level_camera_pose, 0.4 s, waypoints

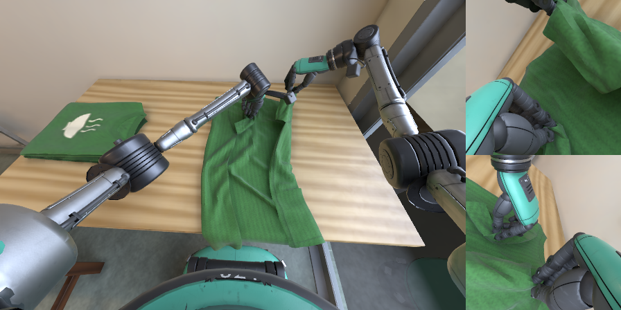R 208 335 514, -20 97 13, -92 -24 31, 0, tips 15 38 125, 22 51 126, 4 49 126, -12 47 122, -28 49 110. L 73 408 476, -15 99 5, -33 -1 -94, 0, tips 13 -40 125, 22 -51 126, 3 -51 127, -12 -47 122, -27 -49 110. Base. Head 3 46. Camera 1248, -1 82 57, 100 1 0
R552584379480597513408476531000t500500500i500500500m500500500r500500500l500500500 L518602369485599505467499406000t500500500i500500500m500500500r500500500l500500500 B500500500 E500500

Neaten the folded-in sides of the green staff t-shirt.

R552584378t506545474i496473486m501487492 L519604369483598506466500406000t508455473i496525487m502516491r500499500
